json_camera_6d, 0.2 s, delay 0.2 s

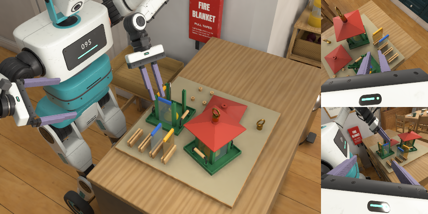R -312 -29 1082, 73 -14 67, 48 80 -36, 128. L -12 -42 1187, 29 93 23, -89 35 -29, 26. Base. Camera 1878, -5 -70 -71
{"right": {"position": [-0.312, -0.029, 1.082], "rotation": [0.483, -0.585, -0.652, 0.478, 0.800, -0.362], "gripper": 0.128}, "left": {"position": [-0.012, -0.042, 1.187], "rotation": [0.352, 0.120, -0.928, -0.890, 0.349, -0.292], "gripper": 0.026}, "base": [0.000, 0.000, 0.000]}

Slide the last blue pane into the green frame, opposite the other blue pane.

{"right": {"position": [-0.312, -0.029, 1.082], "rotation": [0.484, -0.584, -0.652, 0.479, 0.800, -0.362], "gripper": 0.128}, "left": {"position": [-0.007, -0.022, 1.170], "rotation": [0.134, 0.180, -0.974, -0.982, 0.155, -0.107], "gripper": 0.026}, "base": [0.000, 0.000, 0.000]}
